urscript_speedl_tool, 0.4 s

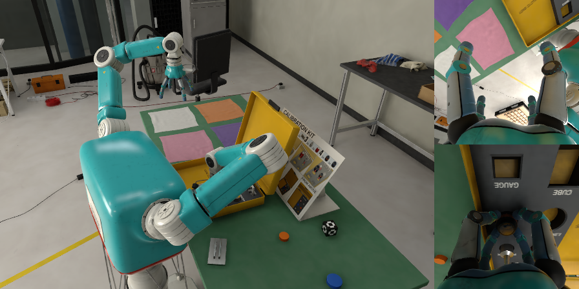R -4 910 945, 0 100 0, 42 0 91, 32, tips 0 -22 123, 22 0 123, 0 23 123, -24 0 123. L -177 595 1288, 0 100 0, 52 0 -86, 126, tips 0 73 123, 73 0 123, 0 -73 123, -73 0 123. Base. Camera 952, 0 56 83, 100 1 0

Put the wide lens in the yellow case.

speedl(in_tool([0.000, 0.000, 0.000, 0.00, 0.00, 0.00]), a=5) # right
rq_move(161) # right
set_thumb([0.000, -0.021, 0.000]) # right
set_index([0.016, 0.000, 0.001]) # right
set_middle([0.000, 0.020, 0.000]) # right
set_ring([-0.016, 0.000, 0.001]) # right
speedl(in_tool([0.000, 0.000, 0.000, 0.00, 0.00, 0.00]), a=5) # left
rq_move(0) # left
set_thumb([0.000, 0.000, 0.000]) # left
set_index([0.000, 0.000, 0.000]) # left
set_middle([0.000, 0.000, 0.000]) # left
set_ring([0.000, 0.000, 0.000]) # left
set_base([0.000, 0.000, 0.000])
